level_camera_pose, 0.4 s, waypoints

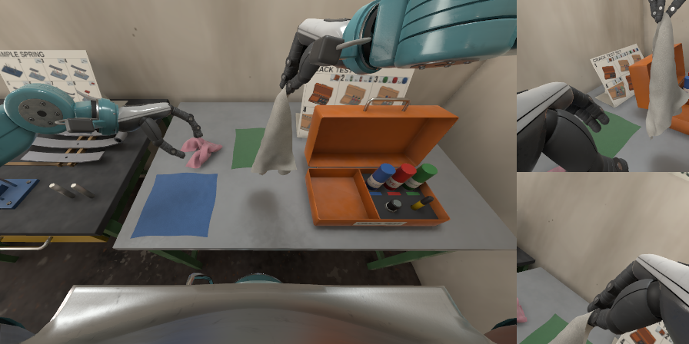R 56 167 324, -33 89 30, -15 -37 92, 0, tips 14 40 125, 22 49 125, 4 49 125. L -168 295 299, 56 82 -13, -46 18 -87, 50, tips 15 -14 125, 21 -80 125, 4 -79 125. Base. Head 0 54. Camera 1399, 0 81 58, 100 0 0
R514542331467589530485463592000t500500500i500500500m500500500 L458574325556582487454518413050t500500500i500500500m500500500 B500500500 E500500

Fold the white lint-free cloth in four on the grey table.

R514540332470590531485463592000t504523490i497485493m500495497 L461581323573567487467517407050
